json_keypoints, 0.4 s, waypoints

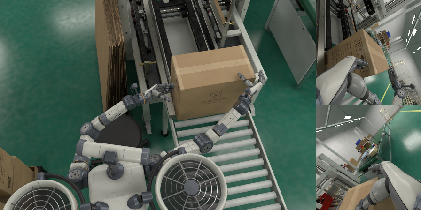R 442 -771 995, 100 -5 -6, -5 -100 -1, 96, tips 15 -12 123, 21 106 124, 4 106 125, -13 107 122, -28 104 102. L 419 -331 972, -38 -92 5, -88 38 29, 96, tips 15 12 123, 21 -106 124, 4 -106 125, -13 -107 122, -28 -104 102. Camera -412 -123 2335, 49 -8 -87, -18 -98 -1
{"right": {"points": [321.9, -764.5, 1002.3, 444.5, -712.7, 995.4, 438.6, -828.5, 994.2], "thumb": [15.0, -12.1, 123.0], "index": [21.1, 105.7, 124.2], "middle": [4.0, 106.4, 125.3], "ring": [-12.5, 106.7, 121.6], "little": [-28.1, 104.4, 102.2]}, "left": {"points": [464.2, -219.9, 965.5, 367.7, -308.9, 988.4, 469.9, -352.7, 955.3], "thumb": [15.1, 12.0, 123.1], "index": [21.1, -105.7, 124.2], "middle": [4.0, -106.2, 125.3], "ring": [-12.6, -106.9, 121.5], "little": [-28.1, -104.4, 102.2]}}

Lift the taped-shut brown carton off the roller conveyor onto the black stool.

{"right": {"points": [326.9, -760.9, 998.3, 449.5, -709.1, 991.3, 443.5, -824.9, 990.1], "thumb": [14.9, -12.0, 123.1], "index": [21.1, 105.6, 124.3], "ring": [-12.6, 106.7, 121.6]}, "left": {"points": [464.8, -225.2, 965.2, 368.3, -314.2, 988.1, 470.5, -358.0, 954.9], "thumb": [15.0, 12.0, 123.1]}}
